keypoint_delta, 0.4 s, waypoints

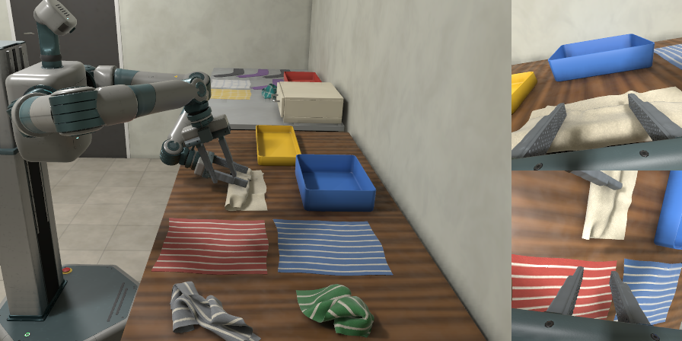R -79 535 1288, 35 94 0, 94 -35 0, 46. L -25 638 1531, 95 32 1, 1 0 -100, 109. Base. Camera 676, 1 37 93, 100 -2 0

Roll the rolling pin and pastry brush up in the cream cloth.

R499500500501500500501500500 L482505500500501500500503500 B501500500
